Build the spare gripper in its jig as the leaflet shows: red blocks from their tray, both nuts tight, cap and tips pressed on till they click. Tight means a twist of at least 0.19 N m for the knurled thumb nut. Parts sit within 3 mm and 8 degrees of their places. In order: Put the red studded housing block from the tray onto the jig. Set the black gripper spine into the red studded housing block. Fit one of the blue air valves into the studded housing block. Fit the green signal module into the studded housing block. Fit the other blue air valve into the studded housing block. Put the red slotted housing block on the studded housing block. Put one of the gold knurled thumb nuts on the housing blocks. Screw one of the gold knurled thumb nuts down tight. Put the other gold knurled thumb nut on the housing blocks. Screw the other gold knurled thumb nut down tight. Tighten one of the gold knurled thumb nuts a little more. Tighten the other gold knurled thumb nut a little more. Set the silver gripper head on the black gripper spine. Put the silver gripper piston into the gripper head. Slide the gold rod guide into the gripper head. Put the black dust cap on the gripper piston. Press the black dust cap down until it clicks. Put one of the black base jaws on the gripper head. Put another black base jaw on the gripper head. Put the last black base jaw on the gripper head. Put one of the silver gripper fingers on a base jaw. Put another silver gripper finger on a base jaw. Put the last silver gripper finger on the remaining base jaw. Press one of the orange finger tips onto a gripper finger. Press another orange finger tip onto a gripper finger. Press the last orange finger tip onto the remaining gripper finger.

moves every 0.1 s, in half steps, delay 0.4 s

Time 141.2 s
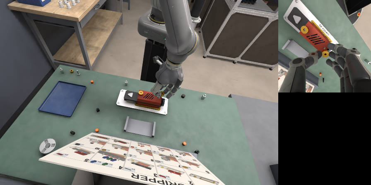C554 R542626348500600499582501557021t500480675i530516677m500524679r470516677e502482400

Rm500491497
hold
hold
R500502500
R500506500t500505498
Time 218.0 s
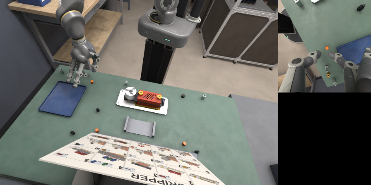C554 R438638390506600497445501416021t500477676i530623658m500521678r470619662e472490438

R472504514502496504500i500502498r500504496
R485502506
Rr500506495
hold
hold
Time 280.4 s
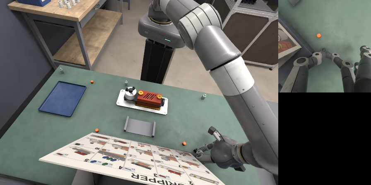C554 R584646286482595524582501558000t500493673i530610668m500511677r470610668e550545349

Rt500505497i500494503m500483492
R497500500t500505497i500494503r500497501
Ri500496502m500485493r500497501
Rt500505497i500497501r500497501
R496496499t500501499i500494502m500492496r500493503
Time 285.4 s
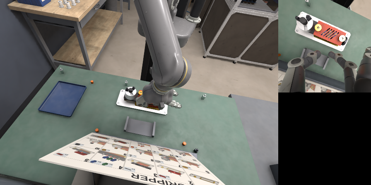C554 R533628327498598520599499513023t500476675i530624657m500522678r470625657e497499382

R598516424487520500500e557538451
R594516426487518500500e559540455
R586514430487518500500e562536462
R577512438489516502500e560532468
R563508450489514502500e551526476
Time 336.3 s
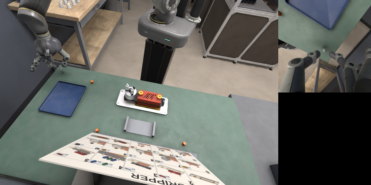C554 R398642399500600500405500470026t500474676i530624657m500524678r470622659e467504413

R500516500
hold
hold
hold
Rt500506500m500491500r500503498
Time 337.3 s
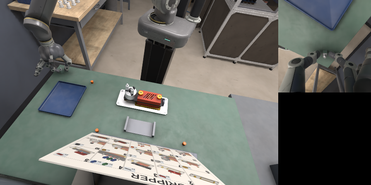C554 R398650399500600500405500469014t500478676i530624657m500516679r470624658e464508412

Rt500509495i500493506m500482491r500493506
R500502500t500510495m500480491
R503498500t500509496i500492506m500484493r500492506
R503490500t500513495i500492506m500479491r500492506
R513480500500502500500t500514495i500492506m500477490r500492506
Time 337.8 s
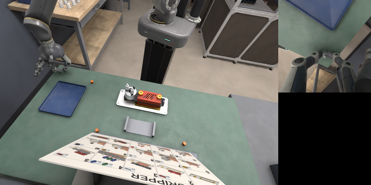C554 R398650399500600500405500469009t500482676i530623659m500514678r470623659e464508412

R528476499500506500500t500514494i500492505r500492505
R545472497500512500500i500492505r500492505
R562468494500516500500i500492505m500478490r500492505
R579466492500520500500t500513495i500492505m500479490r500492505
R597466488500524500500i500492505r500492505
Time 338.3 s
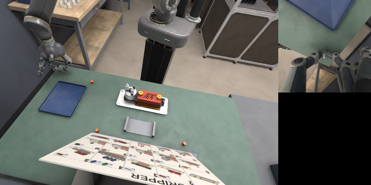C554 R401647399500600500404500471008t500482675i530611668m500513678r470611668e467504412

R609468485500526500500
R615470481500528500500
R617470475500530500500
R616472473501530498500
R615472467503530500500t500512495i500500499m500480491r500500499
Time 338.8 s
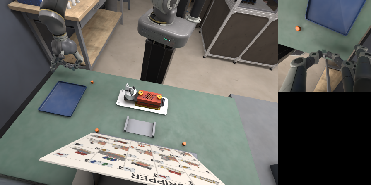C554 R427637396498600499400498494008t500482675i530599675m500513678r470599675e483489410

R613472463503530500500
R611472459501530498500
R607474455501528498500i500497501r500497501e572470507
R602474455500526500500e564474516
R597474451500526500500e564478511
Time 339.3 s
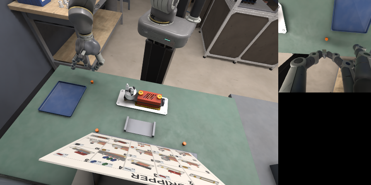C554 R459629387497600500403497523008t500482675i530597675m500513678r470597675e507476406

R598476447501528498500e565486507
R596476443503528500500e562490504
R591478443502526501500e556492502
R581484449500524500500
R568492456501520498500
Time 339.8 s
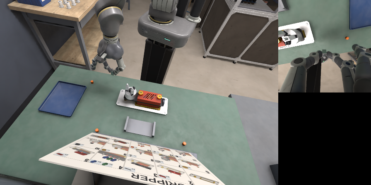C554 R484622375497600501411496546008t500482675i530595676m500513678r470595676e527470408

R551496463501514498500
R536500472498510499500
R521504486498506499500
R510506493498504499500
hold
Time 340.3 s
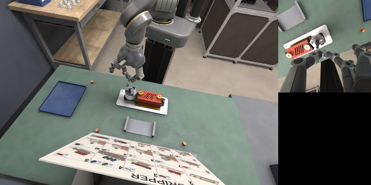C554 R506619361496600504423495564008t500482675i530595676m500513678r470595676e539469407

hold
hold
hold
hold
hold
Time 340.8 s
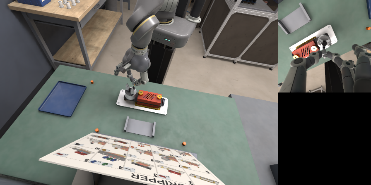C554 R508620359497600503425496566008t500482675i530595676m500513678r470595676e540470406

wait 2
R498504499
R498508499
R498510499
R498510499
R498510499
R500510500
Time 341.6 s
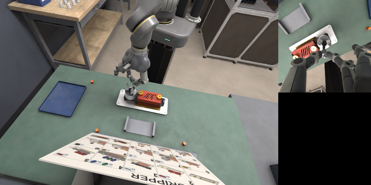C554 R508621359497600503425496566008t500482675i530595676m500513678r470595676e540470405

R500510500
R500510500
R500508500
R500508500
R500510500
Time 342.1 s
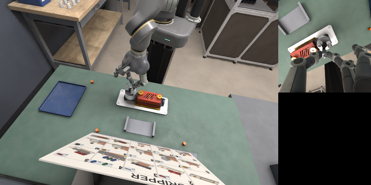C554 R507623359497600503425496566008t500482675i530595676m500513678r470595676e539471402

R500510500
R500510500
R500508500
R500504500
hold
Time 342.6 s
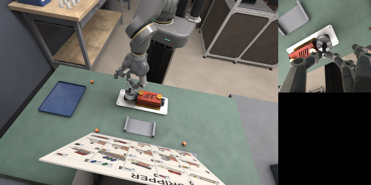C554 R507626359497600503425496566008t500482675i530595676m500513678r470595676e539473399

hold
Rt500508497m500486494
R500502500t500502499m500496499
Rt500499500m500501500
R500500500t500498500m500502500
R500494500t500497500m500503500
R500484500t500494500i500504498m500506500r500504498
R500468500t500492500i500515492m500509500r500515492
R497458500t500495500i500520489m500507500r500520489
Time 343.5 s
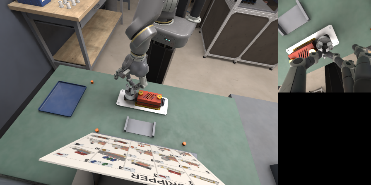C554 R508627359497600503425496566012t500480675i530595676m500516678r470595676e539473399

R490456500i500520488r500520488
R478460496i500516489r500516489
R463470492i500510492r500510492
R448484493i500506495r500506495
R431504495498502499500i500503497r500503497
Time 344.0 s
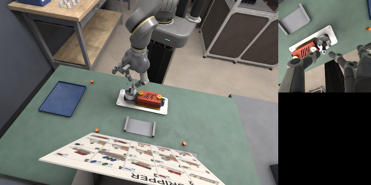C554 R506617359497600502425496566027t500474675i530616664m500524678r470616664e539469407

R418524498r500502498
R406542504498502499500
R402554511i500504496r500504497
R400560522498502499500
R402560536r500503497
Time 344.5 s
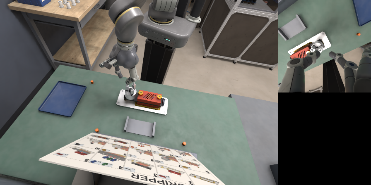C554 R491616358498600502425497566027t500474675i530622659m500524678r470622659e533471404

R408558548497504500500r500501499
R415556556
R426552562497502500500
R435548559
R449538551499502502500
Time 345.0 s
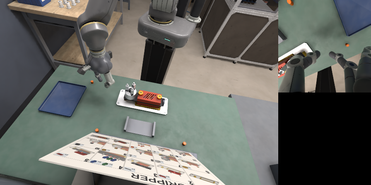C554 R462634367499600501427499568027t500474675i530622660m500525678r470625656e513482392

R463530542500502500500
R475520529
R484512521
hold
R499502504
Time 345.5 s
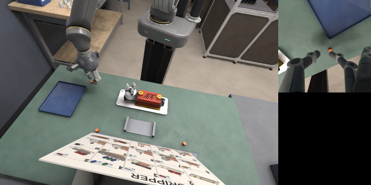C554 R448644380500600501428500569027t500474675i530622660m500525678r470625657e495489394

hold
hold
hold
hold
hold
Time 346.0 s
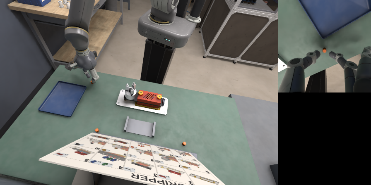C554 R446646383500600501428500569027t500474675i530622660m500525678r470625657e492490396

R500504500
R498512499498502499500
R500522497
R501526498
R500520500499500502500
R499514502
R502508501
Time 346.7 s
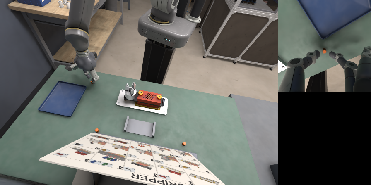C554 R446650382501600500428500570027t500474675i530622660m500525678r470625657e490492395

hold
hold
hold
hold
Rt500504501i500503497m500495500
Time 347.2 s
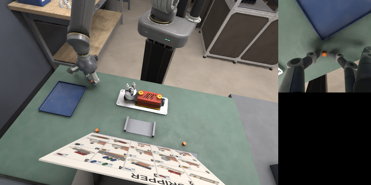C554 R446652382500600500428500570027t500474675i530622660m500525678r470625657e488494395

hold
Rt500504500m500495500
Rt500506500m500495500
R499500502t500506500m500495500
Rm500495500
Rt500505500m500494500
Rt500505498i500503497m500492497r500499501
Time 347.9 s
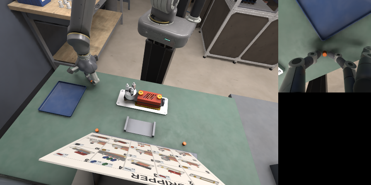C554 R446652382500600500428500570018t500478676i530621660m500519678r470625657e488494395

Rt500514494i500500499m500479490r500493506
Rt500522489i500497503m500467481
R506496499t500524488i500494505m500465480r500493506
R514490501t500524488i500494505m500464480r500492506
R529482502i500493505r500492506
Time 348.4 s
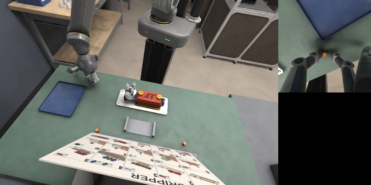C554 R446652383500600500428500570010t500482676i530620661m500515678r470624658e488494395

R542474501t500523489i500494504r500492506
R557464501502498501500i500496503r500492505
R571454499i500495503r500492505
R585444494
R591436489501498498500i500498501r500493504
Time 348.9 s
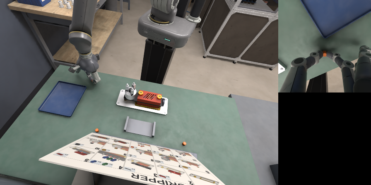C554 R450649383500600499428500570008t500483675i530611668m500515678r470613667e492490396

R595434481503498500500i500497501
R593434473503498500500e590452541
R589436465i500496502r500497501e577458551
R583436457503498500500i500494503e571466549
R579438449i500494503r500497501
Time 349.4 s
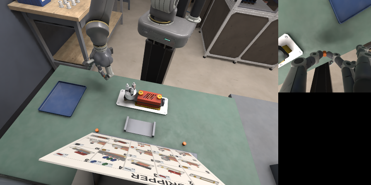C554 R472634381499600500427499568008t500483675i530606671m500515678r470602673e516476401

R574446446503498500500r500496501
R564458448i500497501
R551472453500498500500i500497501r500498501
R537486461500498500500
R527496471
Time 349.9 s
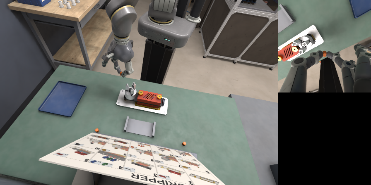C554 R497616368498600501426497567008t500483675i530598675m500515678r470596675e534467414

R516504482
R507510490
R502512497
hold
hold
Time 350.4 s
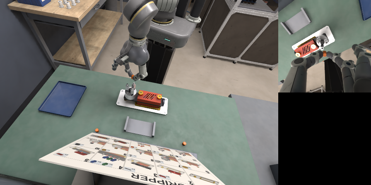C554 R507612359497600502425497566008t500483675i530595676m500515678r470595676e538467413

hold
hold
hold
R499500502
hold
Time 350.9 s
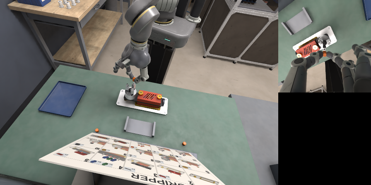C554 R507614358497600502425497566008t500483675i530595676m500515678r470595676e538467412

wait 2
R500502500
R502508501
R502510501
R500510503
R500510503
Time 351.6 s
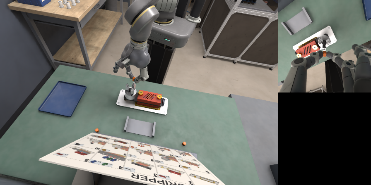C554 R507614358497600501425497566008t500483675i530595676m500515678r470595676e538467411

R500510500
R501510498
R500510500
R502510501
R502510501
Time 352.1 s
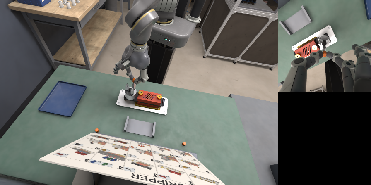C554 R507617359497600502425497566008t500483675i530595676m500515678r470595676e538468409

R500510500
R500510500
R500510500
R499510502
R499508502
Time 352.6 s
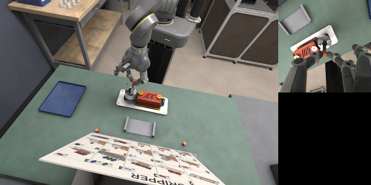C554 R508620359497600502425497566008t500483675i530595676m500515678r470595676e538469406

hold
R500500500
hold
hold
hold
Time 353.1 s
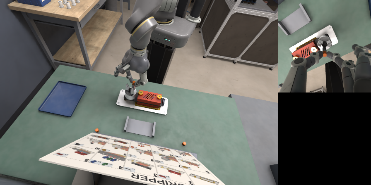C554 R508621359497600501425497566008t500484675i530595676m500515678r470595676e537470405

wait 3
R500506500
R499510502
R499512502
R502516501
hold
hold
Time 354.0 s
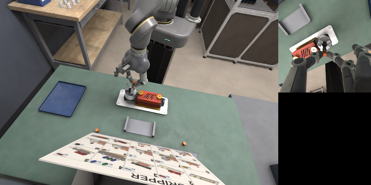C554 R507622359497600501425497566008t500484675i530595676m500515678r470595676e537470405

hold
hold
hold
hold
hold
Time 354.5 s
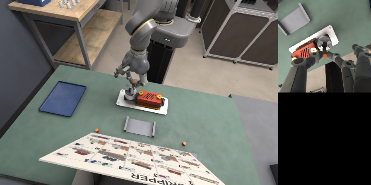C554 R508623359497600501425497566007t500484675i530595676m500515677r470595676e537471404

hold
hold
hold
hold
hold
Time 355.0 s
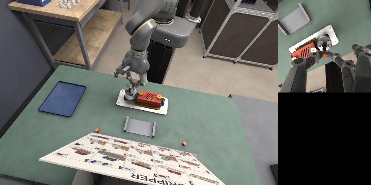C554 R508623359497600501425497566007t500484675i530595676m500515677r470595676e537471404

R500500500t500518492m500472486
R500494500t500506498m500490497
R500494500t500499500m500501500
Rt500498500m500502500
Rt500497499m500502499
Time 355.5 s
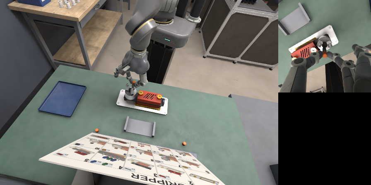C554 R508623359497600502425497566008t500484675i530595676m500515678r470595676e537471404

Rt500496499m500503499
R500492500t500492500i500514492m500507500r500515492
R500482500i500517491r500520489
R498474499499498502500t500495501i500517490r500520488
R495470494499494502500i500515490r500516489
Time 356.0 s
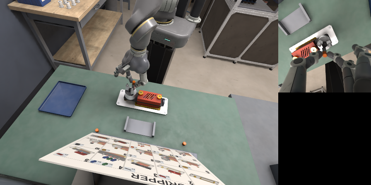C554 R508622359497600501425497566014t500481675i530595676m500518678r470595676e537470405

R486474485499488502500i500513490r500511491
R478482473496480502500i500511492r500508493
R467494460495470504500
R459510449493462502500r500503497
R448532436490454503500i500501499
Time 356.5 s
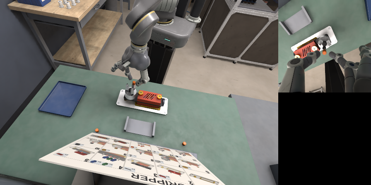C554 R507616358497600500423497564027t500474676i530616664m500524678r470619662e538468410

R442548428488448503500
R438556426486446502500r500503497
R437558427484446501500
R439558428486446499500r500503497
R439558428486446499500r500503497
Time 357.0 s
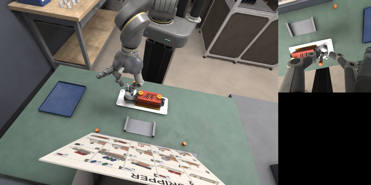C554 R496619344495600493406498533028t500473676i530624657m500525678r470619662e529474399

R440556430485448496500r500503497
R441552432486452495500
R448546440488458496500
R459538451488466496500
R472528464490474497500
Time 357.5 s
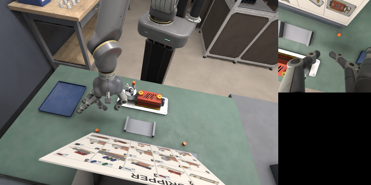C554 R479635324503598481402499482028t500473676i530625657m500525678r470617664e502490389

R480520477494482498500r500506495
R490512487
R495504494497498500500
Rr500505496
Rr500505496
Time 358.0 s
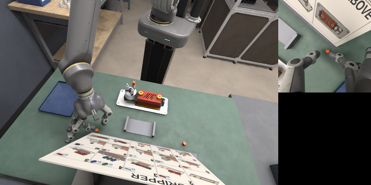C554 R467646310514596476414500449028t500473676i530625657m500525678r470616664e484505387

Rr500505496
Rr500504496
hold
hold
hold
